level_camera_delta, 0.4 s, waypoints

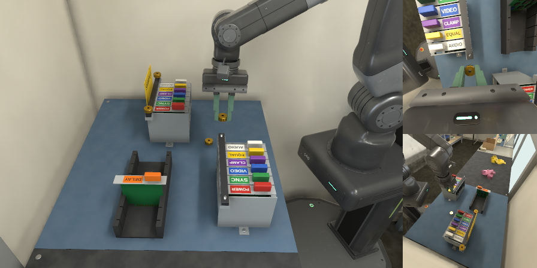R 60 477 643, -1 98 -20, -100 0 6, 22. Camera 650, 0 64 77, 100 -1 0

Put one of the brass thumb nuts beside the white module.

R498514470499431500478
